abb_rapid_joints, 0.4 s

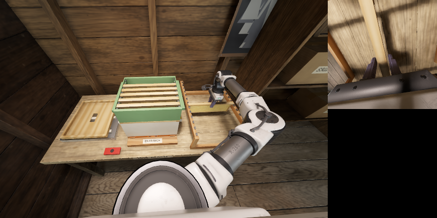R joints 67 93 -100 65 -83 82 -93, 769 -368 167, -1 0 -100, 100 0 -1, 32. Torso joints 685. Base. Camera 248 -4 733, 65 -4 -76, -5 -100 0
MoveAbsJ [66.6,92.9,-100.4,64.7,-83.0,82.1,-92.6], vmax, fine, tool0;
g_MoveTo 32.2;
Set_torso [684.7];
Set_base [0.0,0.0,0.0];

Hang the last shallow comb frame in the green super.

MoveAbsJ [67.0,92.8,-100.3,65.3,-83.1,81.6,-92.4], vmax, fine, tool0;
g_MoveTo 0.2;
Set_base [0.0,0.1,0.0];
